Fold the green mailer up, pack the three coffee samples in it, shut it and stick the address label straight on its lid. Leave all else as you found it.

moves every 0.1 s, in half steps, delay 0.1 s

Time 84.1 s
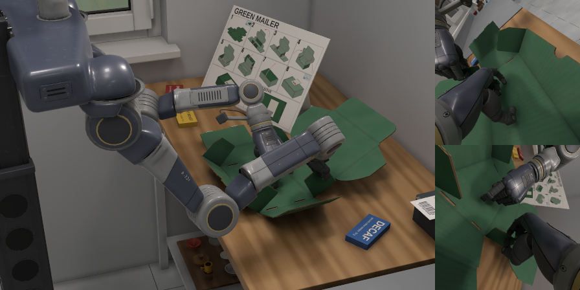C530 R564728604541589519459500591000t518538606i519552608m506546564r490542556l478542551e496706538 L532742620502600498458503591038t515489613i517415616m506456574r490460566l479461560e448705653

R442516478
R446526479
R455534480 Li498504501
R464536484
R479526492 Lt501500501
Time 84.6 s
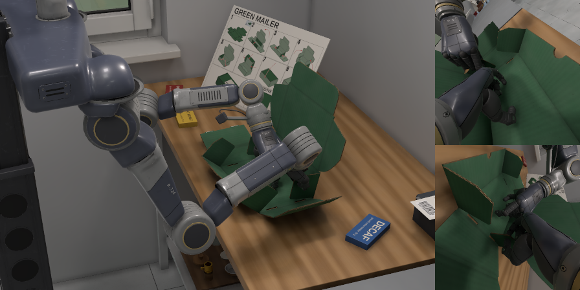C530 R551732598541589519459500591000t518538606i520552608m506546563r490543556l478542551e484714534 L532742620502600498459503591038t514489613i516415616m506456574r490460566l479461560e449705653

R491514499
hold
hold
L494478515501492508500i499505501
L490434525497486515500t502501500
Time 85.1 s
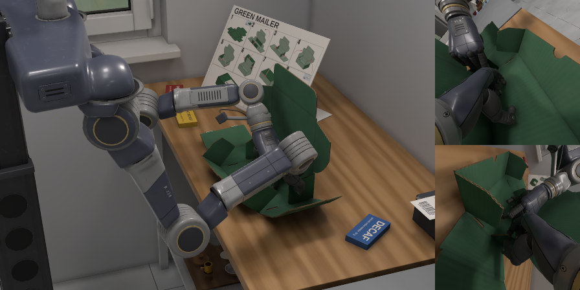C530 R549734598540590519458500591000t518538606i520552608m506545563r490543556l478542551e481716533 L531740621499600499457501590037t515489614i515418617m506456574r490460566l479461560e449705654

Rt501515491 L490408527490480517500t501501501i500501500
L483416530485474521500t500501501i500497499
L477436535479466526500
L474452540472460532500i500497500
L473460545468458531500i501498500
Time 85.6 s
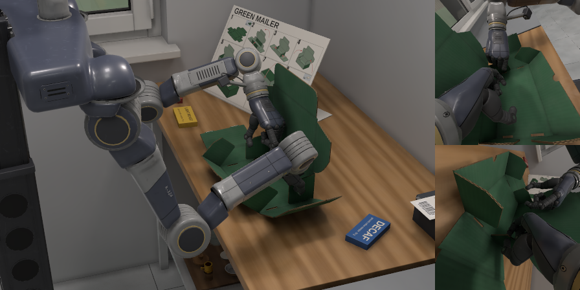C530 R549734598541590519459500591000t518538606i520551608m506545563r490543556l478542551e481716533 L526722629483597482436503577039t515490615i514417616m506456574r490460566l479461560e450702658

L471464543466458530500
L471470541464458526500
L470478535464458519500
L469490527460458511500
L469498519457458501500
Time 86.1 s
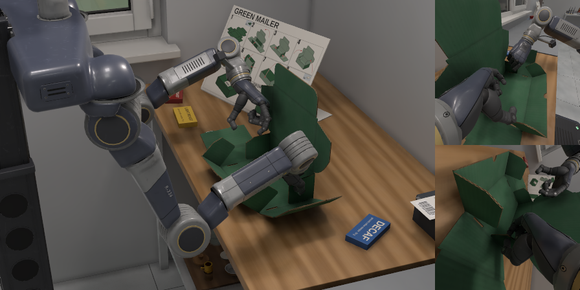C530 R549734598540590518459500591000t518538606i520551608m506545563r490543556l478542551e481716533 L518713638478579442410506543039t515490615i515415617m506456574r490460566l479461560e443706659

L468504517456458496500
L468506514456458496500
L469506512455458495500
L469506512455456495500
L467508511456456496500
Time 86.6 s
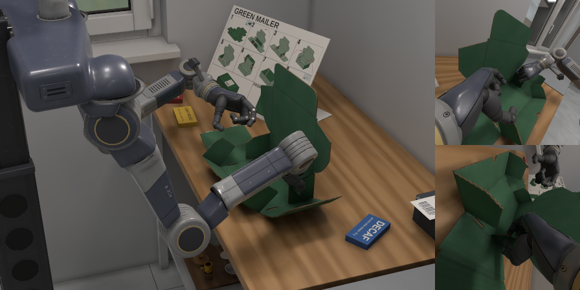C530 R549734598540590518459500591000t518538606i520551608m506545563r490543556l478542551e481716533 L511713641511547412402519498039t515490615i515415617m506456574r490460566l479461560e424719645

L470508508457458494500
L472510505460460494500
L476516500464466496500
L490526490475478497500
L504536481490490497500
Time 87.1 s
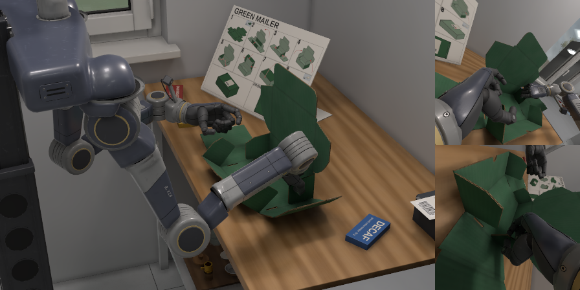C530 R549734598541590518459500591000t518538606i520551608m506545563r490543556l478542551e481715533 L505715643545512412411515456039t515490615i515415617m506456574r490460566l479461560e405722625

L509536484
L505532494
L501518498
hold
hold
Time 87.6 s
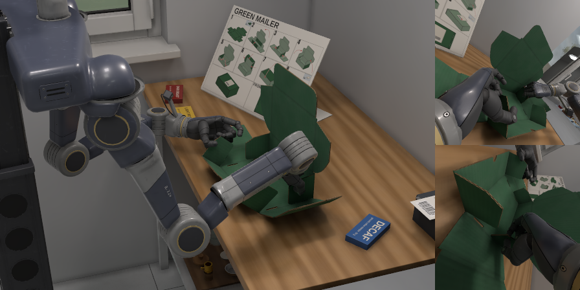C530 R549734598541590518459500591000t518538606i520551608m506545563r490543556l478542551e481715533 L507722641548509413412514454040t517491615i515415617m506456574r490460566l479461560e402722623

L515498506t497500501
L529496514
L534498514499500502500t496500500
L534504514499500504500
L534508514499500504500
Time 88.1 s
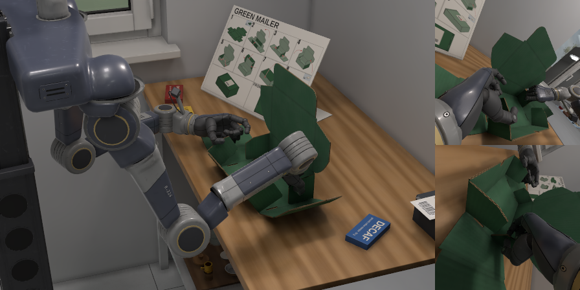C530 R549734598541590518459500591000t518538606i520551608m506545563r490543556l478542551e481715533 L513721643547509412412513454041t517492616i515415617m506456574r490460566l479461560e406722626

L531514515498500506500t495498500
L528518513496500509500t494498500
L523520509496500509500
L518522503495500511500t493499499
L513522499496500512500t492499499
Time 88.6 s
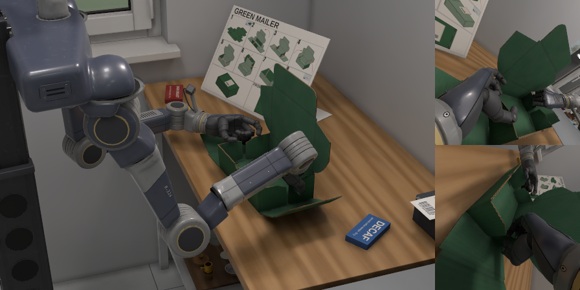C530 R549734598541590518459500591000t518538606i520551608m506545563r490543556l478542551e481715533 L521724647546510412411503454039t518490616i515415617m506456574r490460566l479461560e412722632

L505516496t491500499
L501514496500500503500
Rt502515492i504484487 Lt490499499i498499500
hold
Lt489499499i497498500
Rt501511494i503487490
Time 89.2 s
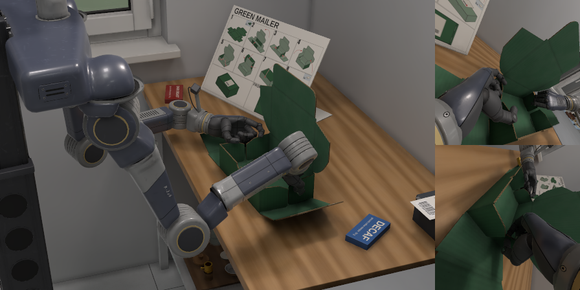C530 R549734598540590518459500591000t518538606i519551608m506545563r490543556l478542551e481715533 L522725647546511412411498454038t517491615i516417616m506456574r490460566l479461560e413722634

R500504500t500504498i501495497 L498514499t489499499i497497500
R501504498t500499500i500501500 Lt489499499
R501502498t500498500i500502500
R501500498t500496500i499504500 Lt489499499i497496499
R501500498t500495501i499505500 Lt489499499
R501498498t500496500i499507500m500500502r500498502l500499501 Lt488499499
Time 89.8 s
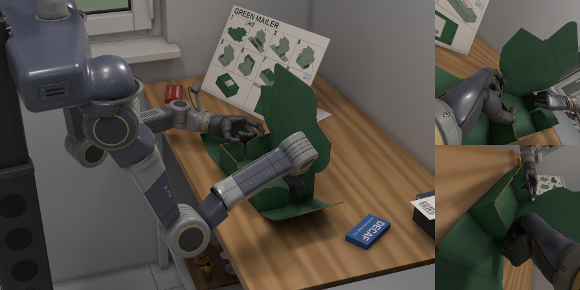C530 R549734597540590518458500591000t518535606i519553608m506545563r490543556l478542551e481715533 L522725647546511412411498454039t516491615i516417616m506456574r490460566l479461560e413722634

R501494498t499490501i498513500m500498507r500498506l501498505 Li496497500
R502488497t498483502i498519500m500498507r500500505l500499504
R504470498t497487501m500499508r500499503l500499503 Li496498500
R505450494t499493500m500500505r500500502l500500502
R505442479503498502500t499499499m500500504r500500503 Li497499500
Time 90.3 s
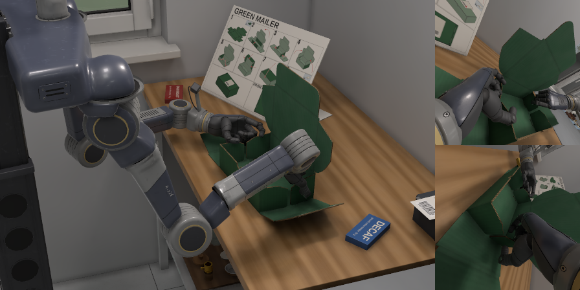C530 R550729596540590518458500591026t515518608i516575608m506543571r490541561l478540555e484714533 L522724647546511412411499454040t515491615i515415616m506456574r490460566l479461560e413722634

R506446460508496506500r500501503l501500502
R510448438513494507500t501500500r500500502 L498518496500500500500
R513450421514492508500t501500500r500500502l500500502 Lt489499500
R513452413516490509500l500500502
R513452413516490509500r500499501
